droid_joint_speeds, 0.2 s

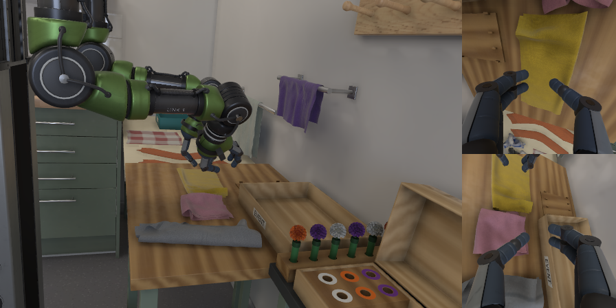R joints -15 -8 97 31 -95 -7, 430 0 149, 41 62 -67, 85 0 52, 30, tips 0 -24 146, 12 23 147, -12 23 146. L joints -3 -7 94 -1 -111 4, 408 216 89, 28 5 -96, -96 1 -28, 33, tips 0 25 146, 12 -25 147, -12 -24 147. Torso joints 794. Camera 199 -919 455, 25 93 -28, 97 -23 10

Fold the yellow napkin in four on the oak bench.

[0.36, -0.14, 0.20, 0.02, -0.17, -0.41, 0.76, 0.000, 0.000, 0.000, 0.000, 0.000, 0.000, 0.000, 0.000, 0.000, -0.56, 0.06, -0.23, 0.19, -0.09, 0.64, 0.73, 0.000, 0.000, 0.000, 0.000, 0.000, 0.000, 0.000, -0.007, 0.000, 0.000]
